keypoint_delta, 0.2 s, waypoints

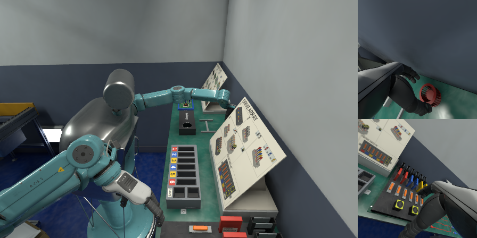R -114 460 286, 0 100 0, 93 0 -38, 96, tips 15 -12 123, 21 106 124, 4 106 125. L 314 625 1031, 0 100 0, -53 0 -85, 68, tips 15 -5 125, 23 -88 126, 6 -88 125. Base. Camera 701, -1 52 86, 100 3 0

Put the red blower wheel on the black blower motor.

R500500500t500500500i500500500 L500513501497500497502500504t500500500i500500500m500500500 B500500500
